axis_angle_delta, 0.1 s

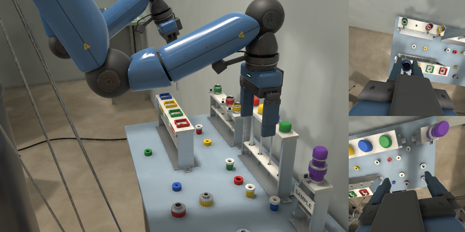R 519 -276 248, 0 0 -100, 0 -100 0, 94. L 458 195 284, 30 0 -95, 0 -100 0, 29. Base. Camera 192 -887 584, 20 88 -43, 97 -24 -4

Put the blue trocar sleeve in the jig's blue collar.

left position: -3.3 0.7 0.4; rotation: 0.15 0.95 0.26 0.3; gripper: 0.0
base: 0.0 0.0 0.0
